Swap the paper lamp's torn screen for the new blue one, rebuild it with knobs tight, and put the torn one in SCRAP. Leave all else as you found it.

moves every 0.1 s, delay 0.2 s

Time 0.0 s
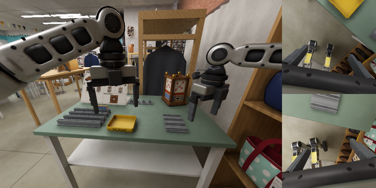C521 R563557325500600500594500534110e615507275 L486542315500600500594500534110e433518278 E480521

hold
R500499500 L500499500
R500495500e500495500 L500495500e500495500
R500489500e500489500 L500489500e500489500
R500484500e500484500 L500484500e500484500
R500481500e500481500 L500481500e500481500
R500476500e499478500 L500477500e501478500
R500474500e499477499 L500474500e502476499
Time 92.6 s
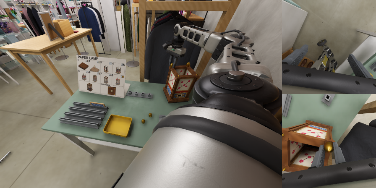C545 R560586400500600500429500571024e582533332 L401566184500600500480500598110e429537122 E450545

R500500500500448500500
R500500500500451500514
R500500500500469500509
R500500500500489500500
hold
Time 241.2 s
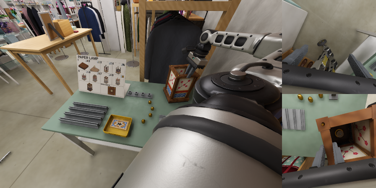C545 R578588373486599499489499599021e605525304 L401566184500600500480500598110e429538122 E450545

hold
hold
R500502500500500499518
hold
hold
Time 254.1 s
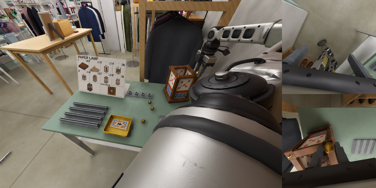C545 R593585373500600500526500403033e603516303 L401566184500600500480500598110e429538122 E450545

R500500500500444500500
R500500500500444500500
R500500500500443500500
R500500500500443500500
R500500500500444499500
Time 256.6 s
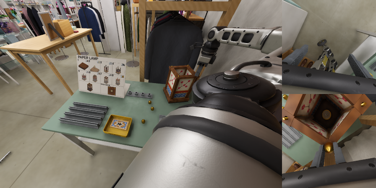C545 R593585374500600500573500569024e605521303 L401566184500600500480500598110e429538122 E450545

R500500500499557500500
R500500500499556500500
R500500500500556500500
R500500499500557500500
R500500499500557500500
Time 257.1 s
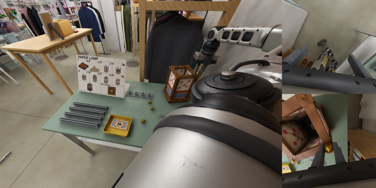C545 R593585374500600500596500471024e604519303 L401566184500600500480500598110e429538122 E450545

R500500500500556500500
R500500500500556500500e499498501
R500500500500557500500
R500500500500557500500
R500500500500557500500
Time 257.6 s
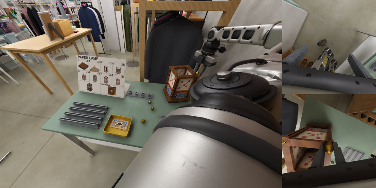C545 R593585374500600500523500403024e603516303 L401566184500600500480500598110e429538122 E450545

R500500500500557500500
R500500500500556500500
R500500500500556500500
R500500500500553500514
R500500500500534500509
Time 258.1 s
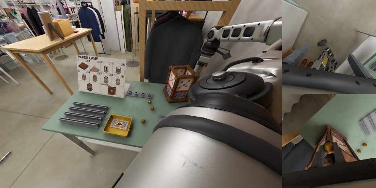C545 R593585374500600500427500431024e602513304 L401566184500600500480500598110e429538122 E450545

hold
R500500500
R500500500500500500500
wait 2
R500500500500476500500
R500500500500453500500e504509498
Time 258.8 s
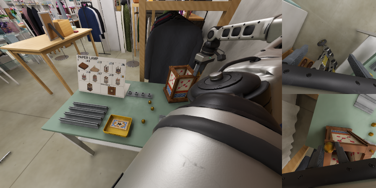C545 R593585374500600500410500456033e601512305 L401566184500600500480500598110e429538122 E450545

R500501500500444500500
R500501500500444500500
R500500500500444500500
R499500500500443500500
R500500500500443500500
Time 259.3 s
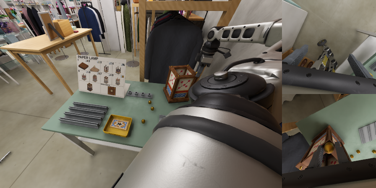C545 R593585374500600500484500401033e603515304 L401566184500600500480500598110e429538122 E450545

R500500500499444500500
R500500500500444500500
R500500500500443500500
R500500499500443500500
R500500500500444500500
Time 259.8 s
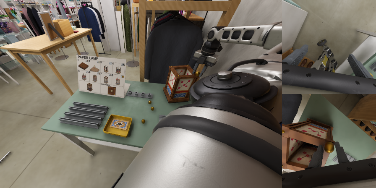C545 R593585374500600500578500437033e604518303 L401566184500600500480500598110e429538122 E450545

R500500500500444500500e502507499
R500500500500444500500
R500500500500443500500
R500500500500443499500
R500500500500444499500
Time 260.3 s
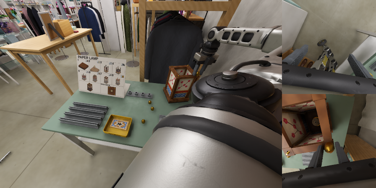C545 R593585373499600500593500536033e604521303 L401566184500600500480500598110e429538122 E450545

R500500500500444500500
R500500500500443500500
R500500500500443500500e501506500
R500500500500444500500
R500500500500448500500
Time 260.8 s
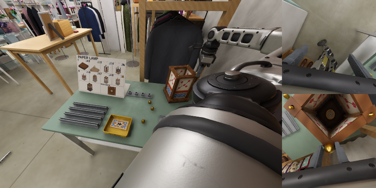C545 R593585373500600500515500599033e605522303 L401566184500600500480500598110e429538122 E450545

R500500500500467500500
R500500500500487500500
hold
R500500500500500500467
hold
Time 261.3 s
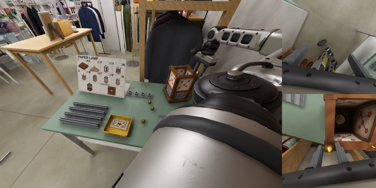C545 R593585373500600500465500594033e605523303 L401566184500600500480500598110e429538122 E450545

hold
hold
R500500500500504500500
R500500500500524500500
R500500500500545500500
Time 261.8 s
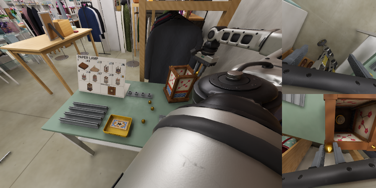C545 R593585373500600500467500594023e605523303 L401566184500600500480500598110e429538122 E450545

R500500500500554500500
R500500500500556500500e500499500
R500500500500557500500
R500500500500557500500
R500500500500556500500
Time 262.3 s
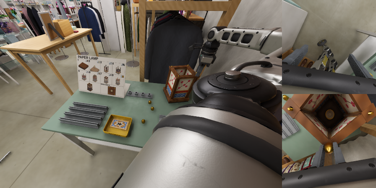C545 R593586374500600500557500582023e605522303 L401566184500600500480500598110e429538122 E450545

R500500500500556500500
R500500500500557500500
R500500499500557500500e500498499
R500500499500556500500
R500500500500556501500
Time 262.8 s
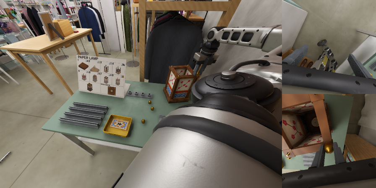C545 R593586374500600500600500492023e604520303 L401566184500600500480500598110e429538122 E450545

R500500500500557501500
R500500500500557500500
R500500500500557500500
R500500500500557500500
R500500500500556500500
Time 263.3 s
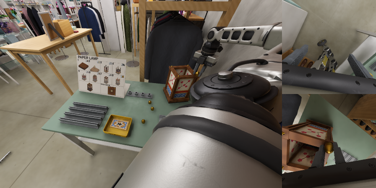C545 R593586373500600500542500409023e603517303 L401566184500600500480500598110e429538122 E450545

R500500500500556500500e499498501
R500500500500557500500
R500500500500557500500
R500500500500556500500
R500500500500552500515
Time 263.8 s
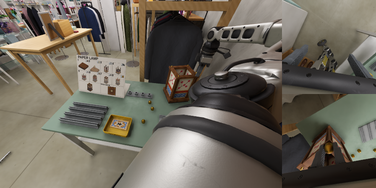C545 R593586374500600500443500418023e602514304 L401566184500600500480500598110e429538122 E450545

R500500500500533500510
R500500500500513500500
hold
R500500500
hold
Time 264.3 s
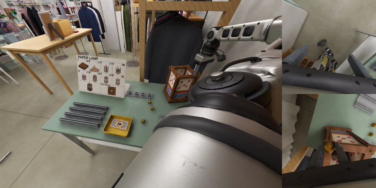C545 R593586374500600500410500456033e602512304 L401566184500600500480500598110e429538122 E450545

hold
R500500500500477500500
R500500500500454500500
R499500500500444500500
R500500500500444500500
R500500500500444500500
R500500500500444500500
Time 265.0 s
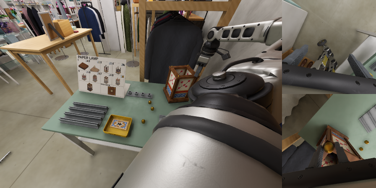C545 R593586374500600500464500407033e603514304 L401566184500600500480500598110e429538122 E450545

R500500500500444500500e503509499
R500500500499444500500
R500500500500444500500
R500500500500444500500
R500500500500445500500
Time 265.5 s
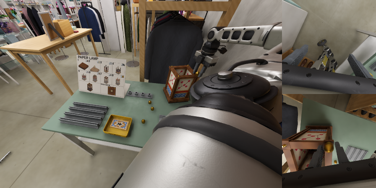C545 R593586374500600500553500415033e604518303 L401566184500600500480500598110e429538122 E450545

R500500500500444500500
R500500500500444500500
R500500500500444500500
R500501500500444500500
R500500500500444500500
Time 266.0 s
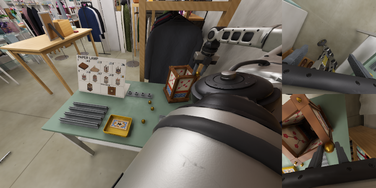C545 R593586374500600500600500503033e604520303 L401566184500600500480500598110e429538122 E450545

R500500500500444499500e501506500
R500500500500444499500
R500500500500445500500
R500500500500445500500
R500500500500444500500
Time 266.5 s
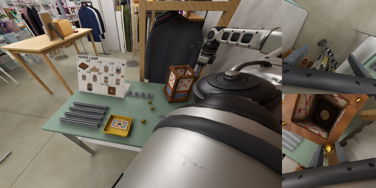C545 R593586374500600500549500587033e605522303 L401566184500600500480500598110e429538122 E450545

R500500500500444500500
R501500500500444500500
R500500500500444500500e501506500
R500500500500444500500
R500500500500444500500
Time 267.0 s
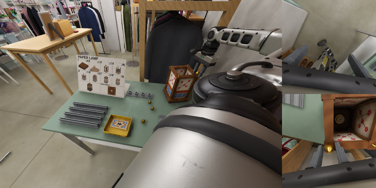C545 R593586373500600500450500586033e605524303 L401566184500600500480500598110e429538122 E450545

R500500500500444500500
R500500500500448500500
R500500500500467500500
hold
R500500500500498500500
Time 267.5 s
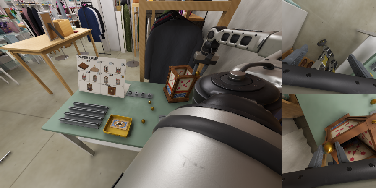C545 R593586374500600500400500507033e605525303 L401566184500600500480500598110e429538122 E450545

R500500500500500500467
hold
hold
hold
hold
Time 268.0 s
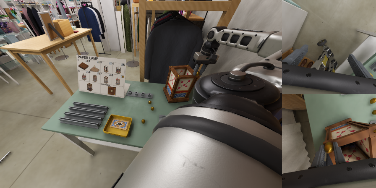C545 R593586373500600500400500502024e605525303 L401566184500600500480500598110e429538122 E450545

hold
R500500500500523500500
R500500500500546500500
R500500500500555500500e500499499
R500500500500555500500
R500500500500555500500
